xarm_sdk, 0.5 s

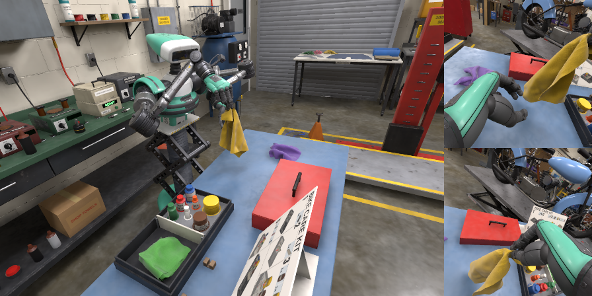R 543 -211 347, 22 10 -97, 92 -34 17, 0, tips 14 40 125, 23 50 126, 5 45 123, -10 43 56, -22 42 51. L 451 -100 198, 32 -70 -64, -91 -41 0, 28, tips 15 -25 125, 23 -69 125, 7 -69 125, -10 -40 67, -21 -39 60. Base. Camera 1037 -955 663, -51 70 -49, 82 56 -5
right.set_servo_cartesian([542.6, -210.9, 347.0, 169.9, -9.8, 71.5])
right.set_gripper_position(0)
right.move_thumb(14.0, 40.4, 125.1)
right.move_index(22.5, 50.4, 125.7)
right.move_middle(5.2, 44.7, 122.7)
right.move_ring(-9.9, 43.2, 56.1)
right.move_little(-21.8, 41.7, 51.1)
left.set_servo_cartesian([451.0, -100.3, 198.3, -179.7, -50.0, -66.2])
left.set_gripper_position(250)
left.move_thumb(15.3, -25.4, 124.5)
left.move_index(23.4, -68.7, 125.1)
left.move_middle(6.5, -68.7, 125.5)
left.move_ring(-9.6, -40.2, 66.5)
left.move_little(-20.9, -39.0, 59.6)
base.move(0.0, 0.0, 0.0)

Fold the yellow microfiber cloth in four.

right.set_servo_cartesian([542.5, -210.6, 346.9, 169.9, -9.8, 71.5])
right.move_thumb(18.3, 71.4, 110.6)
right.move_index(19.3, 34.9, 119.4)
right.move_middle(4.7, 37.3, 118.1)
right.move_ring(-10.1, 43.1, 55.8)
right.move_little(-21.4, 41.6, 51.4)
left.set_servo_cartesian([466.2, -117.6, 200.1, -179.7, -50.0, -73.3])
left.set_gripper_position(252)
left.move_thumb(15.4, -25.1, 124.6)
left.move_middle(6.5, -68.8, 125.6)
left.move_ring(-9.7, -40.3, 66.7)
left.move_little(-20.9, -39.1, 60.3)
